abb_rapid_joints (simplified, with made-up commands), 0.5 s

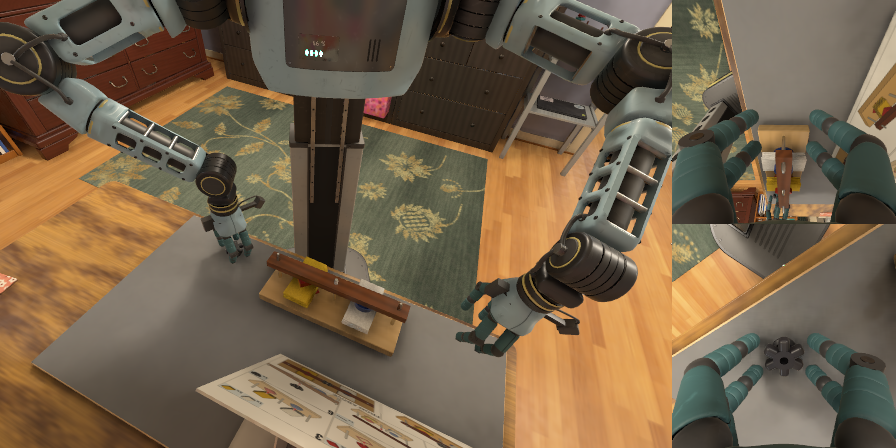R joints 57 65 -124 128 -151 57 -125, 215 -249 35, 0 0 -100, 84 54 0, 46, tips 19 -31 131, 19 31 131, -19 31 131, -19 -31 131. L joints 84 47 -113 83 -74 60 0, 491 220 146, -12 -22 -97, 88 -47 0, 49, tips 19 32 131, 19 -32 131, -19 -32 131, -19 32 131. Torso joints 789. Base. Camera 720 -85 651, -68 11 -72, 8 99 8
T_ROB_R: MoveAbsJ [56.9,65.2,-124.2,127.6,-151.1,56.9,-124.6], v10, fine, tool0;
T_ROB_R: g_MoveTo 45.5;
T_ROB_R: Set_thumb [19.1,-31.1,131.3];
T_ROB_R: Set_index [18.6,30.7,131.4];
T_ROB_R: Set_middle [-18.6,31.1,130.6];
T_ROB_R: Set_ring [-18.6,-30.7,131.4];
T_ROB_L: MoveAbsJ [84.1,47.1,-113.4,83.0,-73.8,60.0,0.5], v10, fine, tool0;
T_ROB_L: g_MoveTo 48.7;
T_ROB_L: Set_thumb [18.9,32.4,130.7];
T_ROB_L: Set_index [18.6,-32.5,130.6];
T_ROB_L: Set_middle [-18.6,-32.0,130.9];
T_ROB_L: Set_ring [-18.6,32.1,130.6];
Set_torso [788.9];
Set_base [0.0,0.0,0.0];

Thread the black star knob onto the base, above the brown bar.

T_ROB_R: MoveAbsJ [56.9,65.2,-124.2,127.7,-151.3,56.9,-124.5], v10, fine, tool0;
T_ROB_R: g_MoveTo 12.7;
T_ROB_R: Set_thumb [19.0,-17.2,131.4];
T_ROB_R: Set_index [18.6,17.2,131.5];
T_ROB_R: Set_middle [-18.6,18.5,130.6];
T_ROB_R: Set_ring [-18.6,-17.2,131.5];
T_ROB_L: g_MoveTo 48.8;
T_ROB_L: Set_thumb [18.9,33.0,130.7];
T_ROB_L: Set_index [18.6,-32.7,130.5];
T_ROB_L: Set_middle [-18.6,-31.8,130.9];
T_ROB_L: Set_ring [-18.6,32.7,130.6];
